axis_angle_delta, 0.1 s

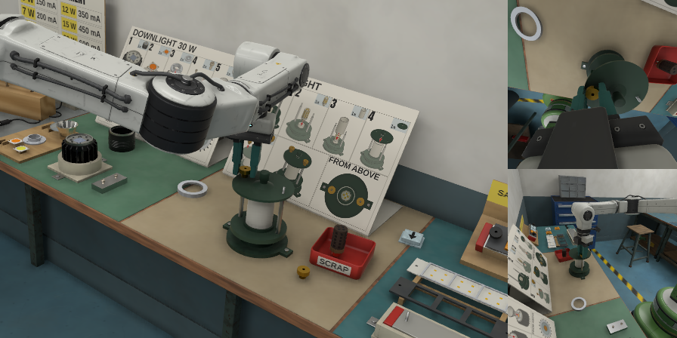R 739 -323 1005, 0 0 -100, 26 -96 0, 25. Camera -275 -771 1552, 83 35 -44, 43 -90 10

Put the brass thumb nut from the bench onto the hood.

position: 0.0 0.0 -0.1; rotation: 0.00 0.01 -1.00 1.2; gripper: 0.0
